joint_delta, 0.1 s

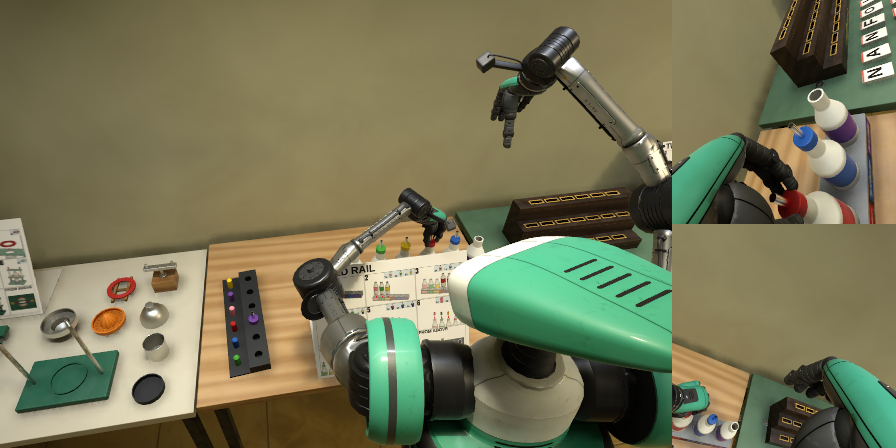R joints 137 17 -78 64 -94 106 -129, 496 -58 606, 0 0 -100, 100 -9 0, 96, tips 15 -12 123, 21 106 124, 4 106 125, -13 107 122, -28 104 102. L joints 76 28 -67 83 66 -64 8, 592 18 189, 2 0 -100, -73 69 -1, 20, tips 15 -29 124, 24 -63 125, 6 -64 125, -10 -43 56, -22 -42 51. Torso joints 281. Base. Camera -322 283 1049, 75 1 -66, 1 -100 0

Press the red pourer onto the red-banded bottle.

L501500501501501498500501t500501500i500499500m500499500r500501500l500500500 B500500500
